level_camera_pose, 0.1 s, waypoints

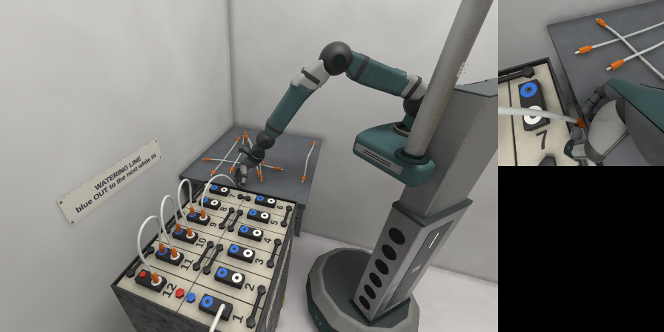R -53 613 795, -28 78 -56, -38 45 81, 16, tips 17 25 106, 17 69 108, 6 43 74. Base. Camera 1479, 0 54 84, 100 1 0
R487653449472578444462545581016t500500500i500500500m500500500 B500500500

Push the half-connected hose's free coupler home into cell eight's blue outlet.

R484654447473578443461545580016i500499499m500500499
